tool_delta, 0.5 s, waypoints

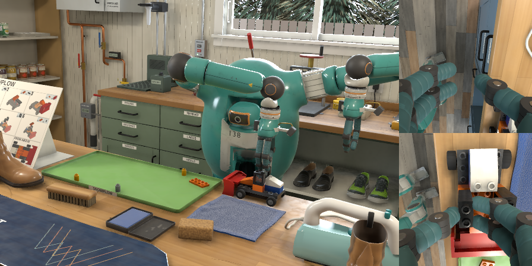R 218 441 1275, -1 100 -4, -46 -4 -88, 10, tips 0 -13 145, 12 14 146, -12 13 147. L 459 369 1268, 0 100 0, -50 0 -87, 18, tips 0 18 146, 12 -18 147, -12 -16 147. Base. Camera 541, 1 26 96, 100 -4 0

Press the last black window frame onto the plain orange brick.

R501499504499500499490t500519491i500482492m500482492 L500500500500500500501t500500500i500500500m500500499
